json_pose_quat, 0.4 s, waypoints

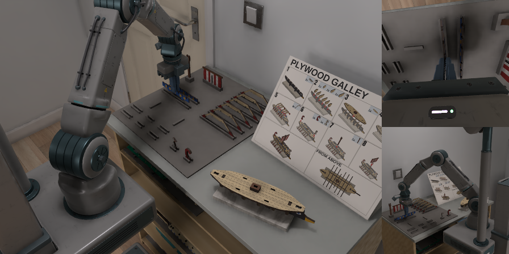R 553 229 61, 0 0 -100, 100 -5 0, 3. Base. Camera -158 -674 840, 50 58 -65, 73 -68 -5
{"arm": {"position": [0.553, 0.229, 0.061], "rotation": [0.001, 0.724, 0.690, 0.002], "gripper": 0.003}, "base": [0.000, 0.000, 0.000]}

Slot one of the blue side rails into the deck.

{"arm": {"position": [0.499, 0.099, 0.095], "rotation": [0.003, 0.696, 0.718, 0.002], "gripper": 0.000}, "base": [0.000, 0.000, -0.001]}
